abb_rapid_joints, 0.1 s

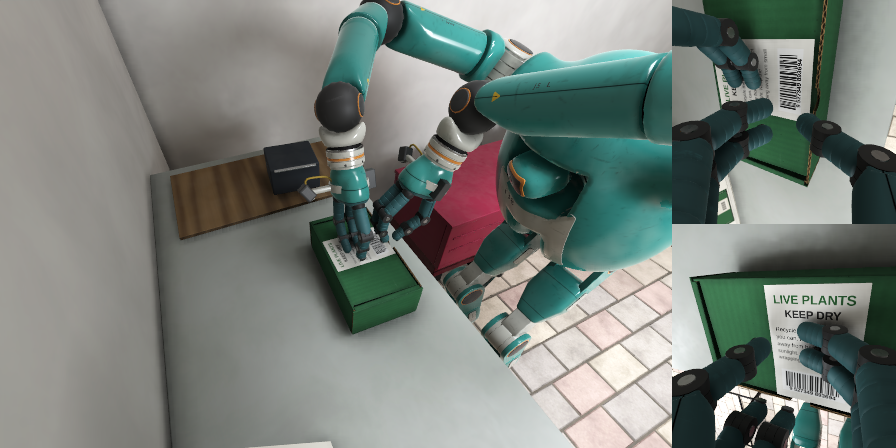R joints 132 49 -101 83 -53 58 -37, 568 -1 96, 2 38 -92, -3 -92 -39, 21, tips 0 -19 146, 12 18 147, -12 20 147. L joints 147 46 -106 113 90 -64 92, 505 6 116, 44 -3 -90, -89 7 -44, 18, tips 0 18 146, 12 -17 147, -12 -16 146. Torso joints 396. Base. Camera 755 340 530, -29 -66 -70, -92 40 0
T_ROB_R: MoveAbsJ [131.9,49.3,-101.2,82.9,-52.7,58.3,-37.4], vmax, fine, tool0;
T_ROB_R: g_MoveTo 20.8;
T_ROB_R: Set_thumb [0.0,-19.0,145.6];
T_ROB_R: Set_index [11.5,18.2,147.4];
T_ROB_R: Set_middle [-11.5,19.6,147.4];
T_ROB_L: MoveAbsJ [147.1,46.4,-105.6,112.6,89.6,-63.8,92.3], vmax, fine, tool0;
T_ROB_L: g_MoveTo 17.8;
T_ROB_L: Set_thumb [0.0,18.4,145.9];
T_ROB_L: Set_index [11.5,-16.6,146.7];
T_ROB_L: Set_middle [-11.5,-16.4,146.5];
Set_torso [395.6];
Set_base [0.0,0.0,0.0];

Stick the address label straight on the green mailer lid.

T_ROB_R: MoveAbsJ [132.3,49.5,-100.9,83.0,-52.3,59.4,-37.4], vmax, fine, tool0;
T_ROB_R: g_MoveTo 31.3;
T_ROB_R: Set_thumb [0.0,-19.6,145.1];
T_ROB_R: Set_index [11.5,32.0,151.2];
T_ROB_R: Set_middle [-11.5,27.1,149.6];
T_ROB_L: MoveAbsJ [148.4,56.2,-105.7,117.2,91.9,-64.8,84.9], vmax, fine, tool0;
T_ROB_L: g_MoveTo 41.3;
T_ROB_L: Set_thumb [0.0,32.0,145.9];
T_ROB_L: Set_index [11.5,-30.8,146.7];
T_ROB_L: Set_middle [-11.5,-31.1,146.5];
Set_base [-0.1,0.0,0.0];
